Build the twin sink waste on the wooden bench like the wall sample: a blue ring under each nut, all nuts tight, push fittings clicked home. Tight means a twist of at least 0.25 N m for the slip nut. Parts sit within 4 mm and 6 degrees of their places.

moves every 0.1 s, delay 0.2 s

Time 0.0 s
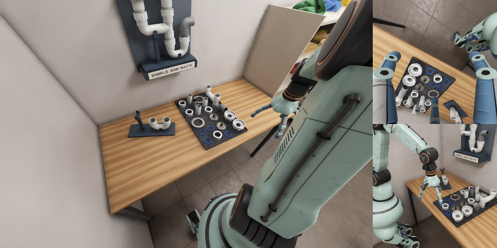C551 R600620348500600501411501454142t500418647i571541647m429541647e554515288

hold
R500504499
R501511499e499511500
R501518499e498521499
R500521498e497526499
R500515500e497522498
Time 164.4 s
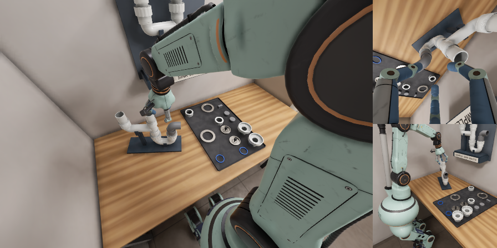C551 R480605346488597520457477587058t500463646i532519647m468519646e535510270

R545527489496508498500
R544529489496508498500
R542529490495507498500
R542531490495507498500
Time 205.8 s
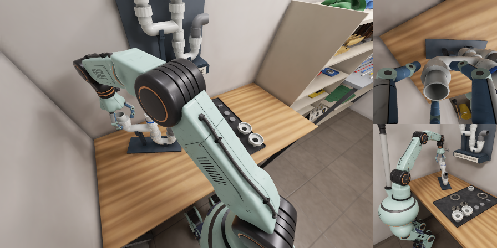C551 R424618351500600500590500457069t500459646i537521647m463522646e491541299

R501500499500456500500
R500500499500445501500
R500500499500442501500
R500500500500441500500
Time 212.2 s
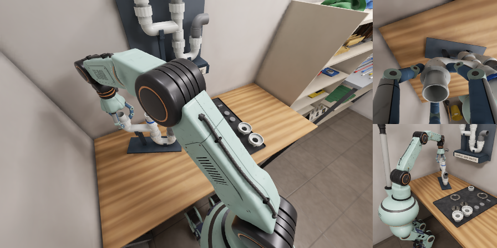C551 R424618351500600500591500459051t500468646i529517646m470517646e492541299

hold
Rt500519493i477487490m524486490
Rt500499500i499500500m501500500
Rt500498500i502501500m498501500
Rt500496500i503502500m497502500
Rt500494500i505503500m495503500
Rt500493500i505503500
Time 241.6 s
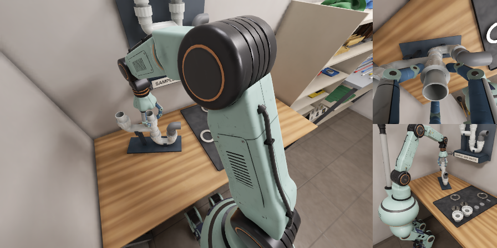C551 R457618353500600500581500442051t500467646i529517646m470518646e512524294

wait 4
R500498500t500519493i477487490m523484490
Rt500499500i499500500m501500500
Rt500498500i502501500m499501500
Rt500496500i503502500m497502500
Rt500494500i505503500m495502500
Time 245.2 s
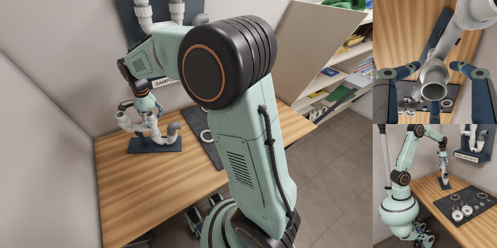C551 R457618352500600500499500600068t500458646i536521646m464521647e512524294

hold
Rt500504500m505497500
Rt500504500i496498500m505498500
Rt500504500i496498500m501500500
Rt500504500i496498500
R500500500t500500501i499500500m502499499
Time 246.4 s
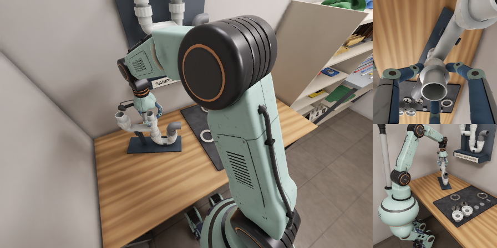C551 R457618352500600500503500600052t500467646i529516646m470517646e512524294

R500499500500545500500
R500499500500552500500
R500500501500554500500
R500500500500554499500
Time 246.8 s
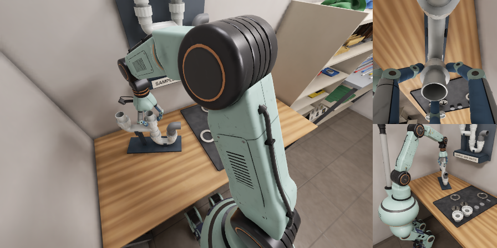C551 R457618352500600500561500580052t500467646i529516646m470518646e512524294

R500499500500554499500
R500500500500549500500
R500500501501540500500i471489488m525481488
R500499501500526500500i468492487m521478488
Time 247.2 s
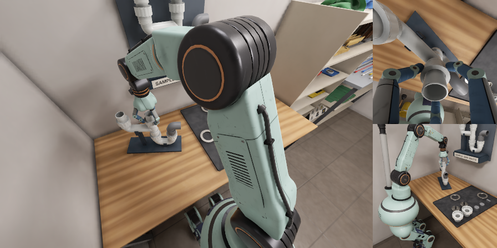C551 R457618352500600499599500514052t500467646i533513646m473521646e512524294

R500499501500513500500i466496487m519474488
Ri466498487m517471488
Ri466500488m517469488
Ri466501488m516468488
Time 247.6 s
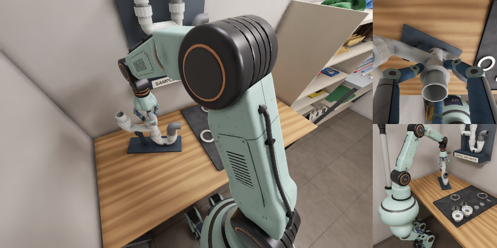C551 R457618353499600500600501492052t500467646i532509646m476525646e512524294

Ri466502487m516467487
Ri466503488m516466487
hold
Ri467503487m516465486
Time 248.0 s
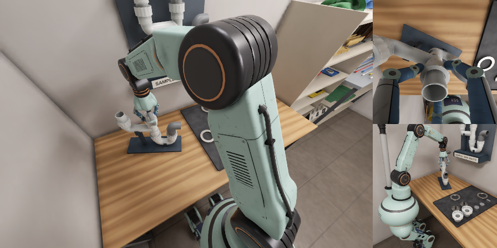C551 R457618353500600500600500493051t500467646i531511646m474524646e512524294

hold
hold
Rt500511497i483500496m512483495
Rt500501500i501499500m501500500
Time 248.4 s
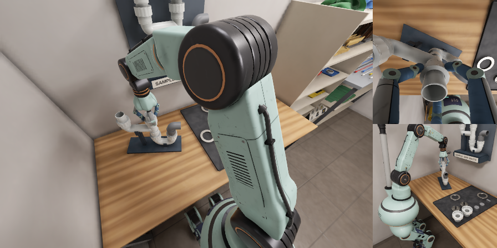C551 R457618353500600500600500493051t500467646i529514646m473523646e512524294

Rt500498500i502500500m499501500
Rt500496500i503501500m496501500
Rt500489500i508507500m489502500
Rt500481500i517514500m480507499
Rt500485500i514512500m483503500
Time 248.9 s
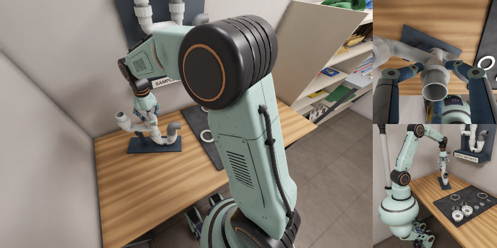C551 R457618353500600500600500491058t500463646i533514646m471525647e512524294

Ri508507500m490501500
Rm496498500
hold
R500495500
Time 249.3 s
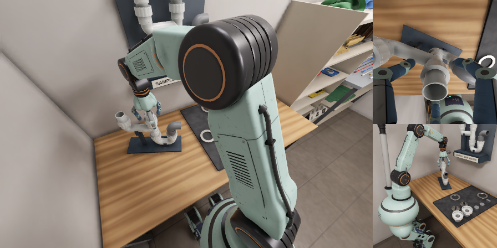C551 R457618353500600500600500491092t500447646i547527646m454529647e512524294

R500488500
R500478500
R500466500
R504462501
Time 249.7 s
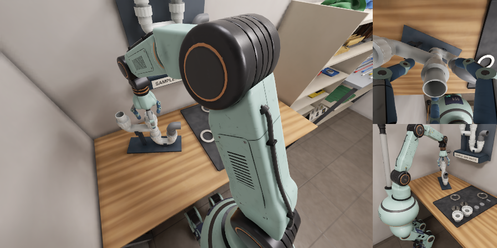C551 R457614353500600500600500491092t500446646i547527647m453528647e513523292

R513467502500499500500
R526480504499497499500
R541492507499494500500
R549504509500490500500
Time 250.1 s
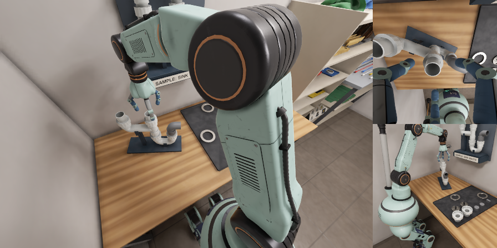C551 R461600353499600500600501492092t500446646i547527647m453527647e518520289

R551513509500487500500
R550518509500486500500
R550520509500485499500
R549522508500485499500
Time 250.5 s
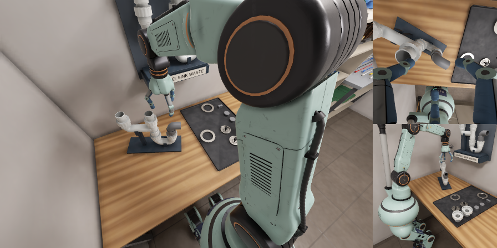C551 R482603357499600500600501508092t500446646i547527647m453527647e526516286

R548524508500485500500
R547524508500485500500
R548525508500485499500
R547525508501485499500
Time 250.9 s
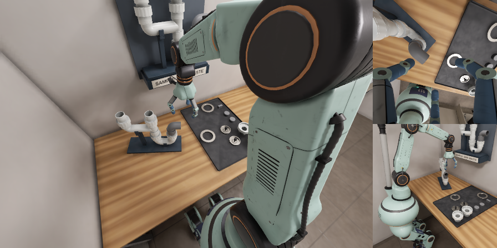C551 R503613360499600499595501530092t500446646i547527647m453527647e531515286

R548526508501484500500
R547525508500485500500
R547525508500485500500
R546525508500485499500
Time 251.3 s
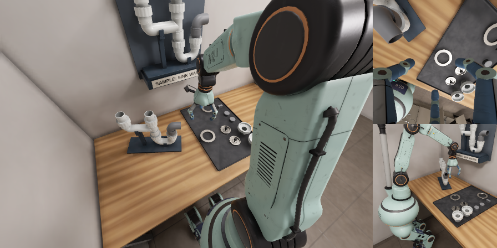C551 R524624363499600500586501551092t500446646i547527647m453527647e535517291

R547525508501485499500
R547526508501485500500
R548526508500484500500
R547524508500484499500
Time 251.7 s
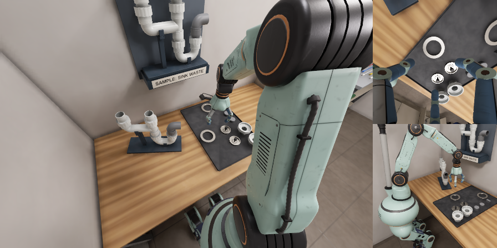C551 R545635366499600500572501569092t500446646i547527647m453527647e541521299

R547523508500485499500
R548522508500486500500
R549522508501486500500
R549520508501488499500
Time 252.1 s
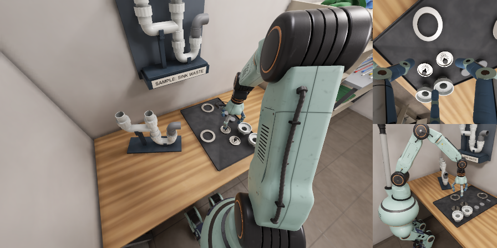C551 R566645370499600499555501584092t500446646i547527647m453527647e549527309

R548517508500491499500
R540512507500495500500
R527507505501498500500
R515503502
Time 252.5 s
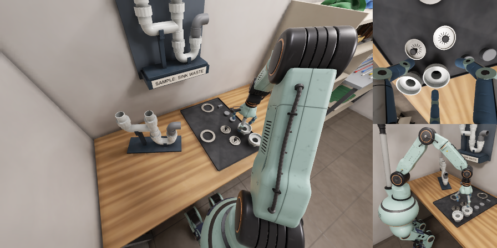C551 R587653373499600499541501591092t500446646i547527647m453527647e560534316

R506501501
R501500500500500499500
hold
R499500500
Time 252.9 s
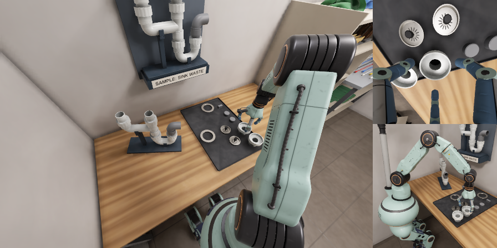C551 R593655374499600500540500592092t500446646i547527647m453527647e562535317

hold
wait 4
R500501500
hold
hold
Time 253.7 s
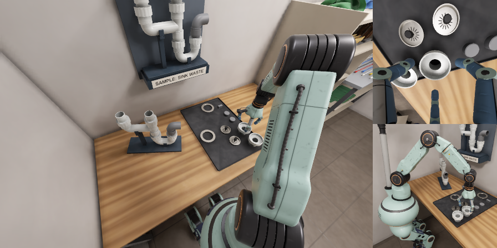C551 R592655374500600500540500592092t500446646i547527647m453527647e562535317

hold
R500505500
R500510500
R499516500
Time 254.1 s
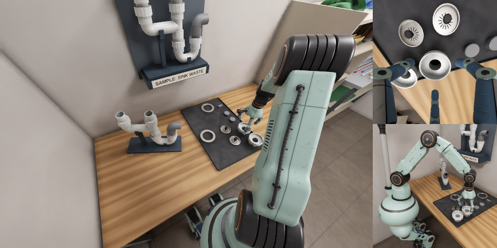C551 R592656374500600500540500592092t500446646i547527647m453527647e562536317

R499520500
R500517500
R500512500
R500506500
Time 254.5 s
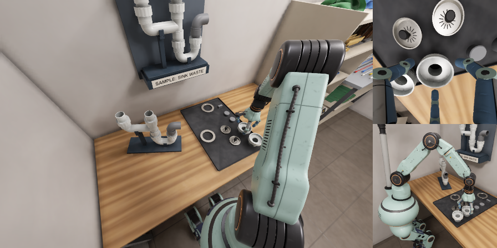C551 R592663374500600500540500592092t500446646i547527647m453527647e563539320

hold
hold
Rt500506500i495498500m504497500
hold
Rm504497500
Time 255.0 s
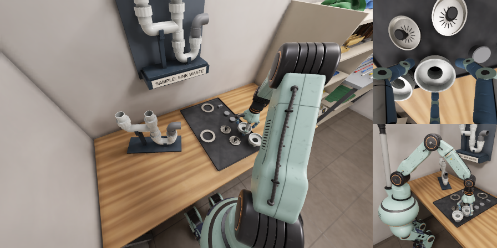C551 R592664374500600500540500592091t500447646i546526647m454527646e563540321

Rt500505500i496497500m504498500
Rt500505500i496497500m504498500
Ri496497500m504498500
Rt500500501i499500500m501500500
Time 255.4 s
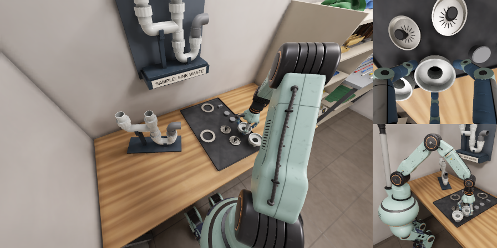C551 R592664374500600500540500592078t500454646i541523647m458524647e563540321

Rt500514497i482490496m518489496
Rt500529492i465480487m535479487
Rt500539485i454474476m546473477
R500499500i456474477
R500492500t500537486
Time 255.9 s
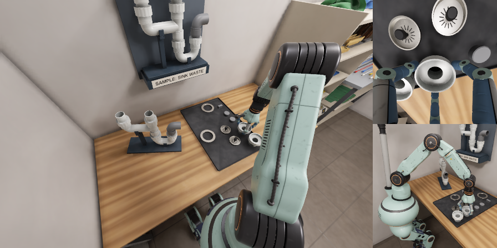C551 R592664374500600500540500592073t500457646i538522646m460523646e563540321

R498483499
R487472498
R475465497500499500500
R465463496500498500500
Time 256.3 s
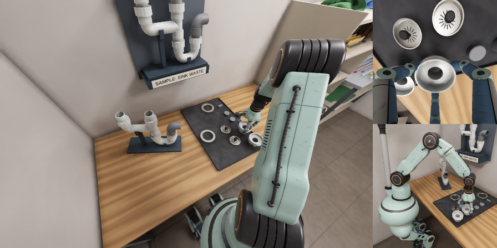C551 R590658374500600500540500592073t500457646i538522646m460524646e561536318

R459465495499498500500
R456467494499497500500
R455468495500496501500
R455469494500496501500
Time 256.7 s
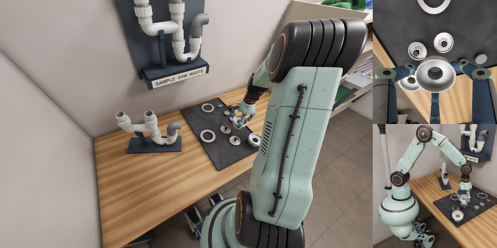C551 R573642372501600500536500593073t500457646i538522646m460524646e550526308

R454470494499496500500
R454471494499496500500
R453472495500496501500
R453472495500496501500
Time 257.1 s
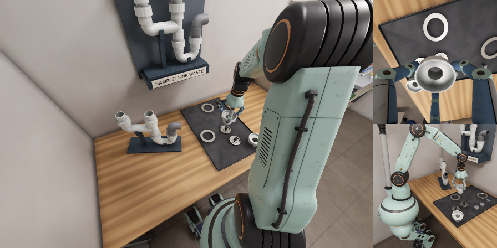C551 R553629369501600500531500595073t500457646i538522646m460524646e542520298

R453473494500496501500
R452474494500496501500
R451474494499495500500
R452475494499496500500
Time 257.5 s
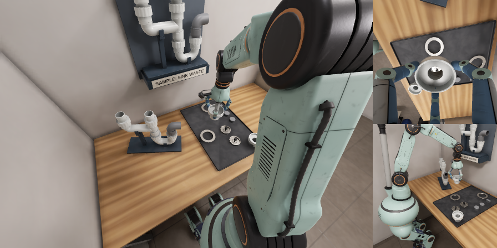C551 R532617367500600500525500597073t500457646i538522646m460524646e536516290

R452476494500496501500m544472477
R452477494500496501500
R450477494500496501500
R450478494500496501500
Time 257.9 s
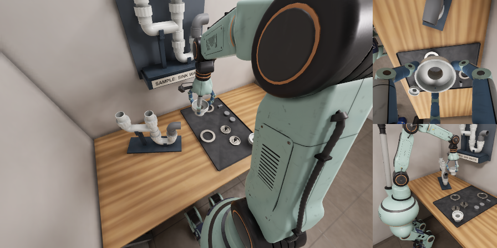C551 R511606364500600500518500598073t500457646i538522646m460523646e532515286

R450479494500496500500
R449481494499496500500
R448482493499496501500
R448483493500495501500
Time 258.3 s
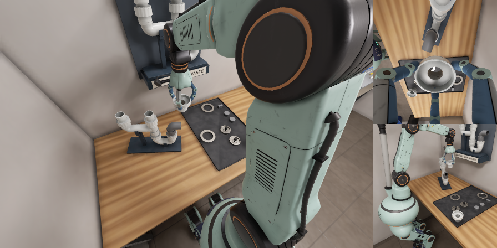C551 R488597362501600500512500599073t500457646i538522646m460523646e527517287

R448484493500495501500
R448487493500496501500
R446490494500496501500
R445493493500496500500
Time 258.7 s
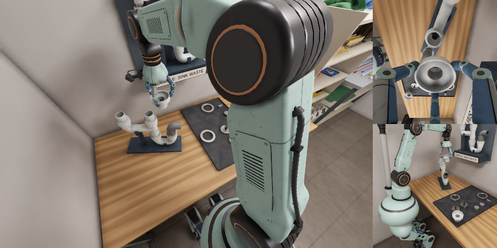C551 R466590359500600500506500600073t500457646i538522646m460523646e518521291

R446496493500497500500
R448500493500498501500
R452503494
R464504495500499501500
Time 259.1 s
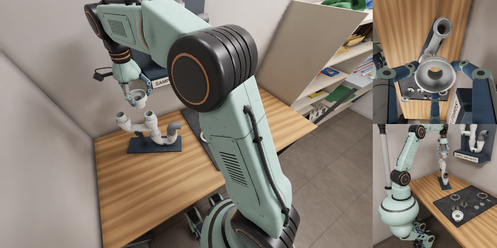C551 R442588356500600500501500600073t500457646i538522646m460523646e504530297

R477505497
R490503499
hold
hold
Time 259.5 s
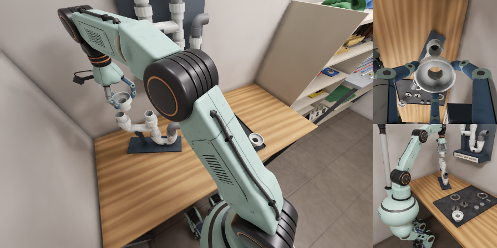C551 R431590355500600500500500600073t500457646i538522646m460523646e496537299

hold
hold
R494500496
R488501491
R485505489
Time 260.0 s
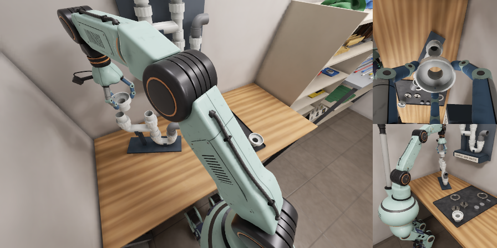C551 R431590355500600500500500600073t500457646i538522646m460523646e495537299

R486509489
R491511493
R497511497
R500510500
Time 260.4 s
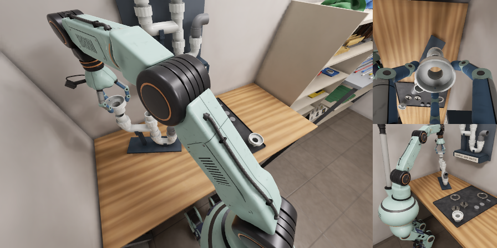C551 R424592351500600500500500600073t500457646i538522646m460523646e492539298

R500509500
R500512500
R500515500
R500514500
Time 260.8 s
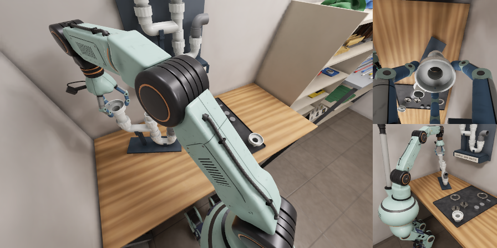C551 R424597350500600500500500600073t500457646i538522646m460523646e493539298

R500512500
R500510500
R500512499
R500516500500500499500
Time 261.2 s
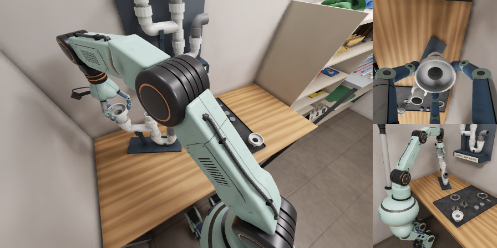C551 R424602351499600500500500600073t500457646i538523646m460524646e493538298

R499518500m545473478
R499518500
hold
hold
